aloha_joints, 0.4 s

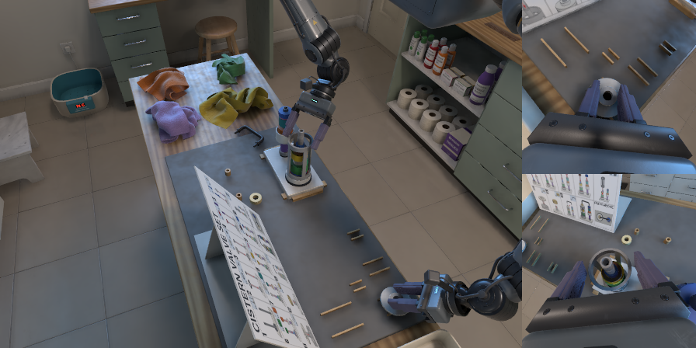R joints 91 -4 -142 116 -19 -64 -28, 370 57 969, 61 40 -68, 54 -84 -1, 83. L joints 37 72 -119 67 32 36 -116, 316 506 826, 47 -56 -68, -77 -64 0, 32. Torso joints 650. Base. Camera 741 789 1697, -22 -65 -73, -94 35 -2
[0.652, 1.249, -2.074, 1.171, 0.560, 0.628, -2.022, 0.35, 1.586, -0.070, -2.476, 2.017, -0.335, -1.111, -0.486, 0.88, 0.650, 0.000, 0.000, 0.000]

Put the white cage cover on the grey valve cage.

[0.834, 1.393, -2.125, 1.434, 0.368, 0.556, -2.163, 0.27, 1.644, 0.032, -2.412, 2.177, -0.443, -1.159, -0.450, 0.88, 0.651, 0.000, 0.000, 0.000]
